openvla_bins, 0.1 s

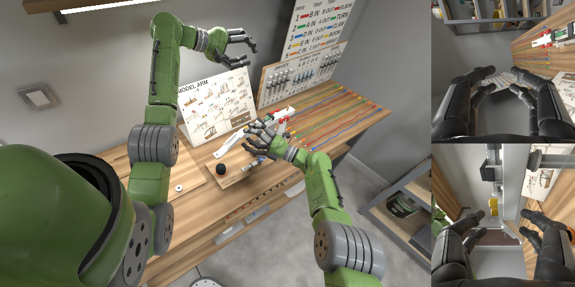R 124 -30 739, -84 -40 37, 3 64 77, 61, tips 18 -39 147, 18 38 147, -18 38 147, -18 -38 146. L 103 -289 617, 90 2 43, -36 59 72, 25, tips 18 20 147, 18 -21 147, -18 -20 147, -18 20 147. Base. Head 29 49. Camera 760, 0 -66 -75

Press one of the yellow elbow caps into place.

127 128 129 128 127 128 124 128 128 128 128 128 128 128 128 128 128 128 128 128 128 128 128 128 128 50 128 128 128 128 128 128 128 128 128 128 128 128 128 128 128 128 128
